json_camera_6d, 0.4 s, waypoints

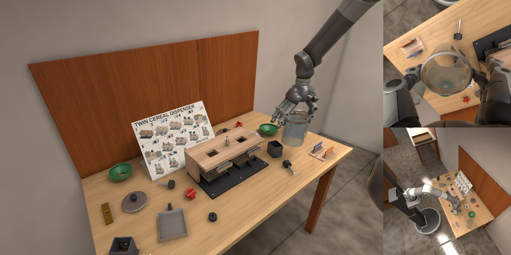R 495 -36 937, 8 88 47, -99 10 -3, 97, tips 0 -63 176, 30 96 176, 0 58 178, -30 95 176. Base. Camera 678, -8 -87 -48
{"arm": {"position": [0.495, -0.036, 0.937], "rotation": [0.074, 0.468, -0.881, -0.994, 0.102, -0.029], "gripper": 0.097, "thumb": [0.000, -0.063, 0.176], "index": [0.030, 0.096, 0.176], "middle": [0.000, 0.058, 0.178], "ring": [-0.030, 0.095, 0.176]}, "base": [0.000, 0.000, 0.000]}

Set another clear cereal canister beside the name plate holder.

{"arm": {"position": [0.543, -0.020, 1.018], "rotation": [0.072, 0.474, -0.878, -0.994, 0.104, -0.026], "gripper": 0.083, "thumb": [0.000, -0.039, 0.175], "index": [0.030, 0.096, 0.176], "middle": [0.000, 0.022, 0.173], "ring": [-0.030, 0.095, 0.176]}, "base": [0.000, 0.000, 0.000]}
